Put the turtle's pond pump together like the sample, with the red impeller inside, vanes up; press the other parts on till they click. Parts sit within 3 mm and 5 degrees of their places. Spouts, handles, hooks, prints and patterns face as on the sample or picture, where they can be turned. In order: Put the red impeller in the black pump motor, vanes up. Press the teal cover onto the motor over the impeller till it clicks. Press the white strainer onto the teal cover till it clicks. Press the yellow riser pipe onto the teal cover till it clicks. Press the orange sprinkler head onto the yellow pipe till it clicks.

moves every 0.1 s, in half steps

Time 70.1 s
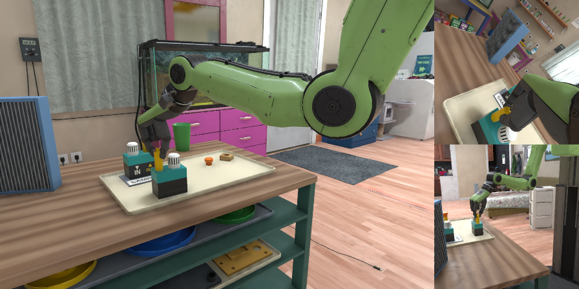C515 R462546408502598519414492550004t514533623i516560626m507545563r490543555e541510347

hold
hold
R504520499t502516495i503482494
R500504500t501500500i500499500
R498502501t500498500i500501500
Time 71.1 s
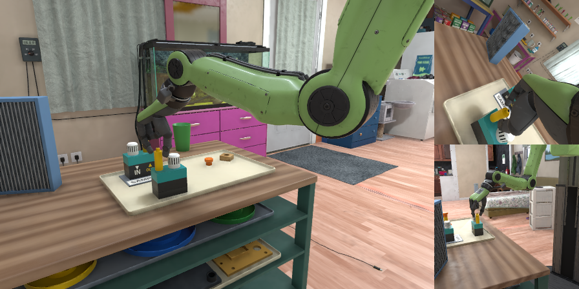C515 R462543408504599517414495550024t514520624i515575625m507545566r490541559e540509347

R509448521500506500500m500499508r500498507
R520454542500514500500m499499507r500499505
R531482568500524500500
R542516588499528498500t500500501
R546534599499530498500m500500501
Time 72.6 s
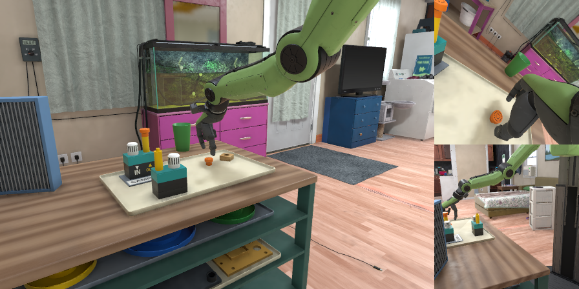C515 R491560463510599508456497590037t515511625i515583625m506543574r490540566e539491381

hold
R502500499
hold
hold
hold
R500514500501498502500t500503500i500494501
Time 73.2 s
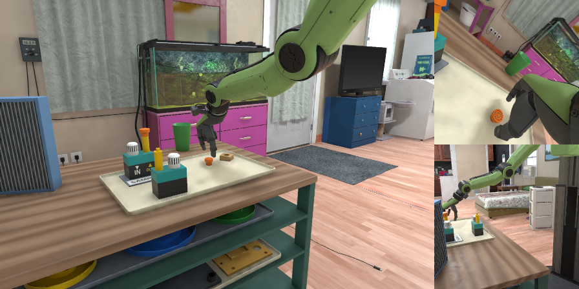C515 R491560463510599508456497590037t515511625i515583625m506543574r490540566e539490381

R502528499
R502534499500496500500i500495500
R500526500500496500500t500504500i500495500
R498514501i500494500
Rt500504500
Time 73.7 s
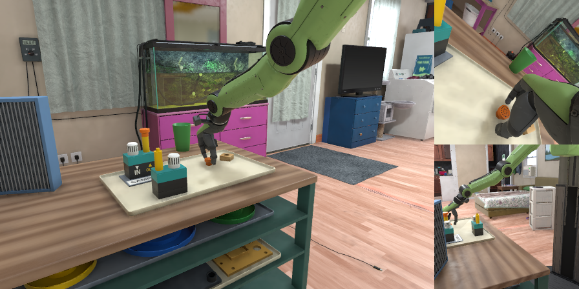C515 R491567463509599509454496589028t515516625i515575626m506543574r490540566e535487383

R500500500t500505500i500494500
Rt500505500i500494500
Rt500505500i500494500
Rt500505500i500494500
Rt500506500i500494500
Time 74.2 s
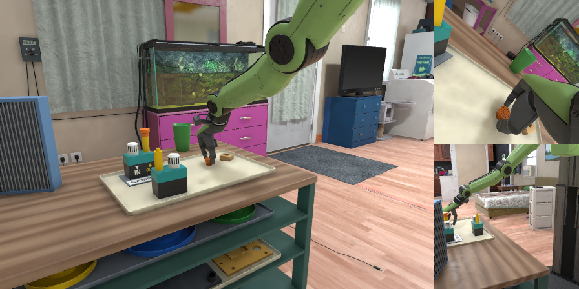C515 R491567463509599509454496589017t515523625i516566626m506543574r490540566e535487383

Rt500506500i500494500
Rt500502499i500497499
Rt500509498i501490497m500500499r500500499
Rt501516495i502484494m500500497r500500497
Rt502522494i503480493
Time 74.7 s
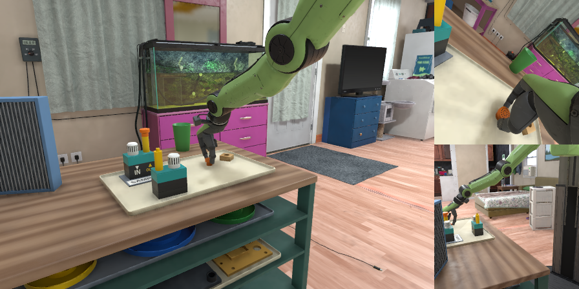C515 R491567463509599509454496589013t515525625i515563625m506544573r490540565e535487383

Rm500500497r500500497
Ri503480493m500500497r500500497
R500498500t502521494m500500497
Rm500500497r500500497
hold
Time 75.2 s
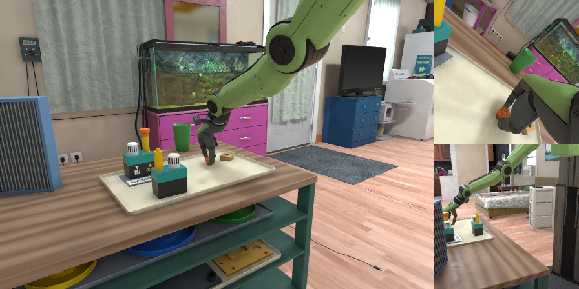C515 R491567464509599509454496589013t515525624i515562625m506544568r490540560e535487383

Rm500500497r500501497
hold
hold
R498482497m500500497r500501499
R493464490
R478452467502496499500
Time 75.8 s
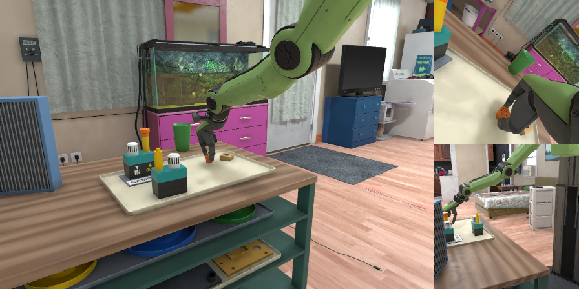C515 R491563463509599509454496589013t515526624i515562625m506544564r490542557e538490381

R461448442501488497500m500501499r500501499
R451446422501482497500
R449444416501478497500
R450444411501478497500
R452442410500476500500
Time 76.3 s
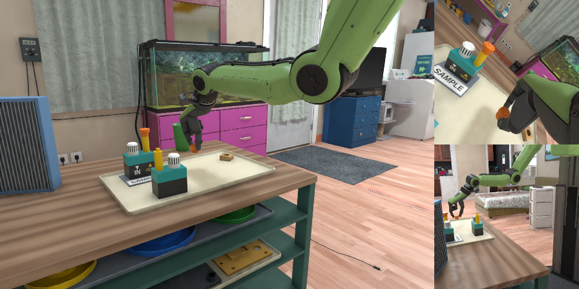C515 R480549444510599511441497581013t515526624i515562625m506545563r490543556e544501370

R452444410500476500500
R452444410500476500500
R454444408498476501500
R455446407498476501500
R456454409497476502500
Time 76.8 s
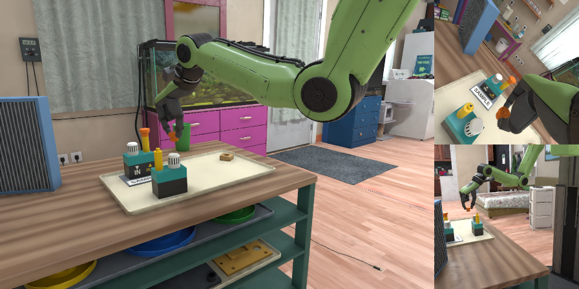C515 R468535421507599513425496566013t515526624i515562625m506545563r490543556e541506358

R459464417497476502500
R471496442498484501500
R485524469498490501500
R495526489
R496510498
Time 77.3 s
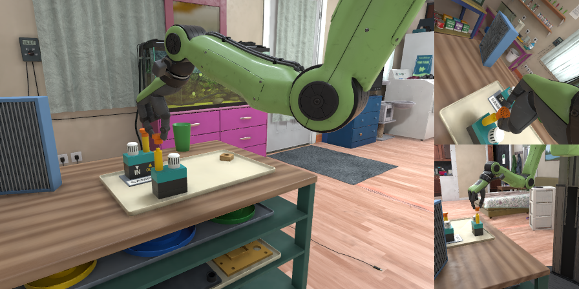C515 R462534408504599512417496556013t515526624i515562625m506545563r490543556e538508350

hold
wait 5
R500500500
hold
hold
R500506500t503530489i505472488
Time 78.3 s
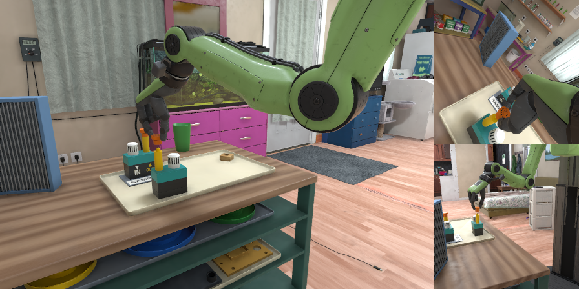C515 R462534408504599512417496556013t515526624i515562625m506545563r490543556e538508350

R500510500t503533488i506470486
R500510500t503533487i506469485
R500508500i505468485
R500508500t504533487
R500510500
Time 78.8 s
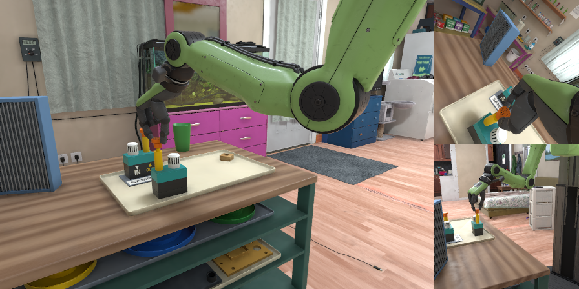C515 R462537408504599512417496556012t514527624i516563626m506545563r490543556e538508349

R500512500
R502516499
R503522498
R503526498
R504532499
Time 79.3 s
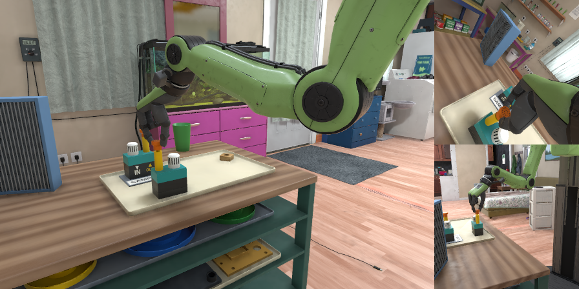C515 R462538408503599513417495556012t513527624i516563626m506545563r490543556e539508349

R504536499t507532488
R507534500
R507540500t505532488
R507540500
hold
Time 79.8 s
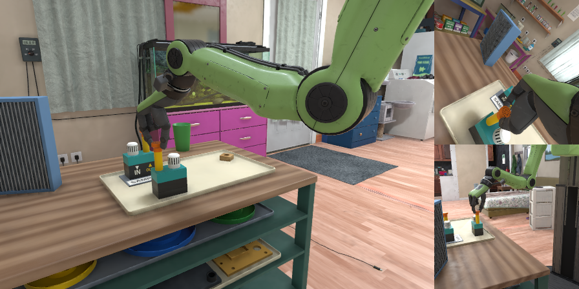C515 R462539408502599514417494556012t513527624i516563626m506545563r490543556e539509348

hold
R503520501t504525492i503475490
R500504500t502509498i501491497
R498502501t500499500i501500500
Rt500498500i501502500
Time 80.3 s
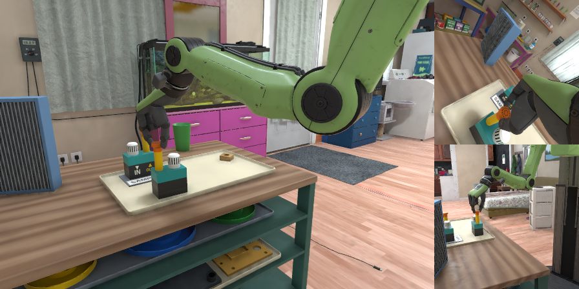C515 R462539408503599512417496556014t513525624i516563625m506545563r490543556e539509349

R502502499500500500500t500498499i501503500
R500500500t500497500i500504500
R500484500t501490500i500513500m500499505r500498504
R502466499t502485501i499520500m500499506r500497506
R514450488i499515500m500500506r500498508
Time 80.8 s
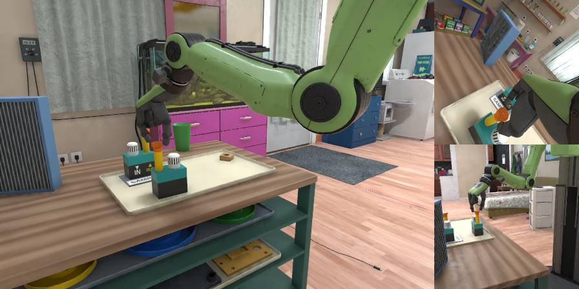C515 R462536408503599512417496556029t514516624i516577626m506544567r490541559e538508349

R531444475t501493500m500500506
R548450463502500499500m500500505r500500504
R555460456m500499504
R548470461
R536478471m500500501r500500501
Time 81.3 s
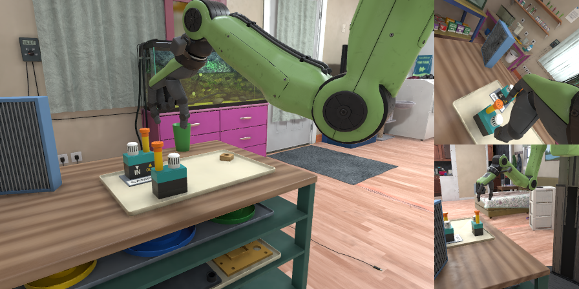C515 R473524399503599513417495556040t515509624i516584626m506543573r490540565e546511345

R519488485
hold
hold
R500502500
hold
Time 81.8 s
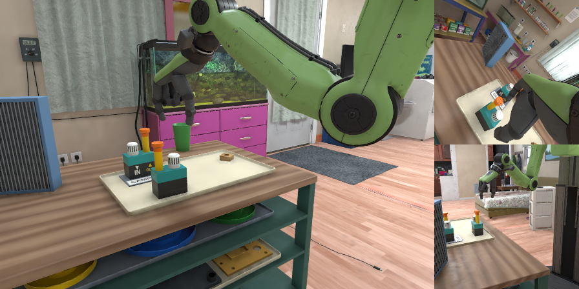C515 R475523397504599513417496556040t515509624i516584626m506544574r490540566e547512344

hold
hold
hold
hold
hold
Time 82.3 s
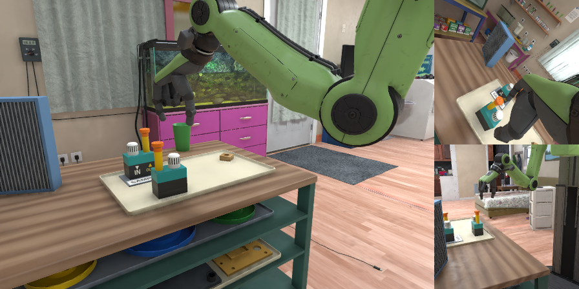C515 R475523397504599513417496556040t515509624i516584626m506544574r490540566e547512344

hold
hold
hold
hold
hold
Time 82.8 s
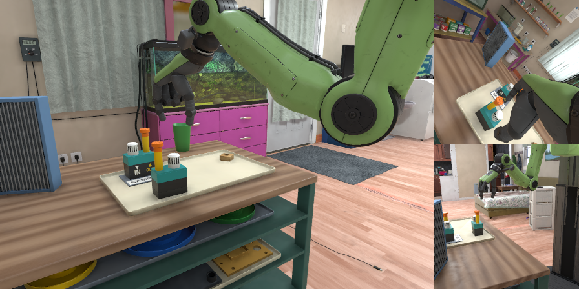C515 R475523397504599513417496556040t515509624i516584626m506544574r490540566e547512344

done
